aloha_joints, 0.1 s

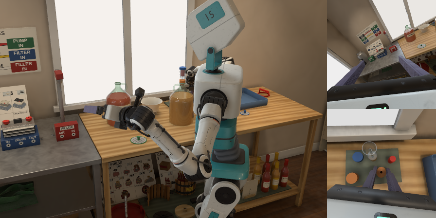R joints 109 100 -129 70 -103 53 45, 295 -797 46, 15 -35 -92, -92 -40 0, 34. L joints 5 65 52 91 116 -90 118, 426 482 452, 73 -63 -27, -67 -61 -41, 128. Torso joints 386. Base. Camera -25 1582 950, 19 -91 -38, -98 -21 1
[0.087, 1.139, 0.913, 1.583, 2.017, -1.578, 2.060, 1.00, 1.904, 1.740, -2.254, 1.219, -1.794, 0.918, 0.786, 0.26, 0.386, 0.000, 0.000, 0.000]

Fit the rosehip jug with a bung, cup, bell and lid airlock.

[0.086, 1.138, 0.915, 1.582, 2.017, -1.579, 2.060, 1.00, 1.907, 1.760, -2.200, 1.239, -1.820, 0.967, 0.777, 0.22, 0.387, 0.000, 0.000, 0.000]
